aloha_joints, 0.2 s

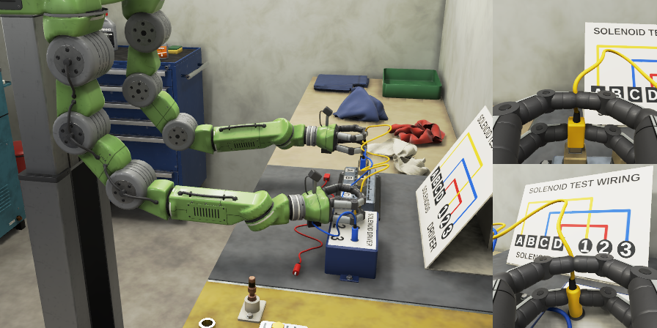R joints 0 -7 34 61 99 -26 5, 709 -103 108, 92 38 0, 38 -92 -2, 0, tips 18 -5 129, 18 5 129, -18 10 127, -18 -12 129. L joints 8 -10 36 71 53 -13 44, 711 248 139, 100 -1 -1, -1 -100 0, 0, tips 19 5 129, 18 -4 129, -18 -13 129, -18 16 130. Torso joints 745. Base. Camera 709 -1334 682, -21 91 -37, 98 22 -1
[0.138, -0.178, 0.621, 1.238, 0.928, -0.219, 0.763, 0.00, 0.019, 0.005, 0.129, 0.018, -0.004, 0.129, -0.018, -0.013, 0.129, -0.018, 0.016, 0.130, 0.001, -0.115, 0.601, 1.070, 1.723, -0.454, 0.096, 0.00, 0.018, -0.005, 0.129, 0.018, 0.005, 0.129, -0.018, 0.010, 0.127, -0.018, -0.012, 0.129, 0.745, 0.000, 0.000, 0.000]

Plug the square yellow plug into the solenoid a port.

[0.138, -0.173, 0.608, 1.239, 0.935, -0.217, 0.754, 0.00, 0.019, -0.015, 0.111, 0.018, 0.027, 0.100, -0.018, 0.019, 0.102, -0.018, -0.018, 0.103, -0.002, -0.108, 0.593, 1.069, 1.730, -0.451, 0.087, 0.00, 0.019, 0.015, 0.112, 0.018, -0.027, 0.099, -0.018, -0.020, 0.103, -0.018, 0.020, 0.102, 0.745, 0.000, 0.000, 0.000]
